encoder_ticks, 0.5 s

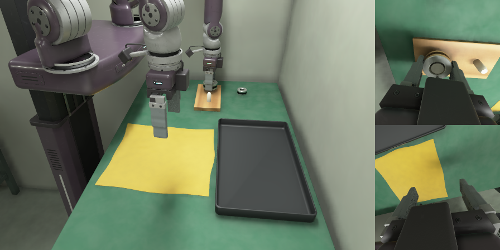R joints 16 9 22 127 0 22 -16, 319 -262 220, 0 0 -100, 0 -100 0, 94. L joints 22 36 42 102 1 1 -23, 331 298 44, -1 0 -100, 0 -100 0, 58. Torso joints 836. Base. Camera 481 -766 552, -19 81 -55, 98 22 -1
2230,2151,2302,3495,2049,2293,1865,94,2297,2454,2521,3211,2065,2058,1781,58,836,0,0,2048

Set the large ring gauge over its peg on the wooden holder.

2230,2158,2288,3503,2048,2292,1866,94,2298,2454,2568,3162,2070,2059,1776,47,835,0,0,2048
